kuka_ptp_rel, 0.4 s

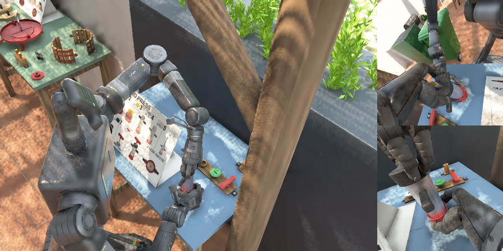R joints 29 23 -70 103 23 -31 81, 344 136 28, -21 79 -58, 97 26 -1, 52, tips 16 14 124, 24 81 125, 6 81 126, -10 43 55, -22 42 50. L joints 103 55 -114 116 123 -50 -56, 343 141 167, 0 0 -100, 18 98 0, 51, tips 15 -13 125, 24 -79 126, 6 -79 126, -10 -42 56, -22 -41 51. Torso joints 381. Base. Camera 298 -715 1352, 3 68 -74, 100 -3 2

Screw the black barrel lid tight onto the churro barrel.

R: PTP_REL {A1 -0.07, A2 -0.03, A3 -0.02, A4 -0.10, A5 -0.07, A6 0.09, A7 -0.02}
R: GRIP(37.4)
L: PTP_REL {A1 -5.33, A2 -14.29, A3 6.19, A4 -14.11, A5 5.37, A6 -29.23, A7 -39.02}
L: GRIP(36.2)
